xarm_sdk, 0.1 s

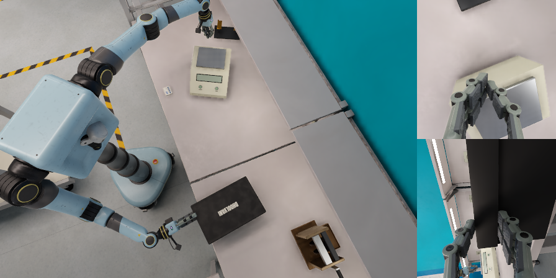R 581 -100 911, 61 78 -11, -7 -8 -99, 35. L 240 874 987, 17 7 -98, 98 -9 16, 0. Camera 649 -56 2103, -13 28 -95, 92 40 -1
right.set_servo_cartesian([581.5, -100.0, 911.0, -96.1, 0.0, -38.1])
right.set_gripper_position(287)
left.set_servo_cartesian([240.3, 874.2, 987.4, 170.5, -4.6, 85.6])
left.set_gripper_position(0)

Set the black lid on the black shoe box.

right.set_servo_cartesian([580.8, -100.1, 905.7, -96.0, -0.1, -38.1])
right.set_gripper_position(203)
left.set_servo_cartesian([240.3, 874.3, 987.4, 170.5, -4.6, 85.6])
